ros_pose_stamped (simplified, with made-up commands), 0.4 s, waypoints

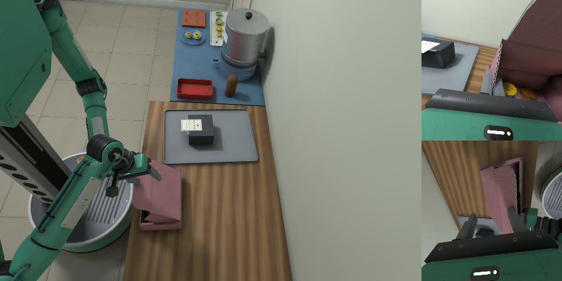R 500 -155 237, 40 9 -91, -89 -17 -41, 66. L 508 -46 96, 98 17 -14, 17 -99 0, 2. Base. Camera 673 -495 1043, 1 55 -84, 99 12 9
right_pose: {position: {x: 0.4995, y: -0.1555, z: 0.2375}, orientation: {x: -0.754, y: 0.622, z: -0.132, w: 0.166}}
right_gripper: {position: 0.0658}
left_pose: {position: {x: 0.5083, y: -0.0464, z: 0.0960}, orientation: {x: -0.751, y: -0.065, z: -0.655, w: 0.058}}
left_gripper: {position: 0.0025}
base: {forward: 0.0000, left: 0.0000, turn_left: 0.000}

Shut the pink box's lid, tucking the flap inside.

right_pose: {position: {x: 0.4872, y: -0.1585, z: 0.2049}, orientation: {x: -0.750, y: 0.627, z: -0.132, w: 0.166}}
right_gripper: {position: 0.0660}
left_pose: {position: {x: 0.5096, y: -0.0453, z: 0.0943}, orientation: {x: -0.754, y: -0.065, z: -0.651, w: 0.056}}
left_gripper: {position: 0.0000}
base: {forward: -0.0001, left: 0.0000, turn_left: 0.000}
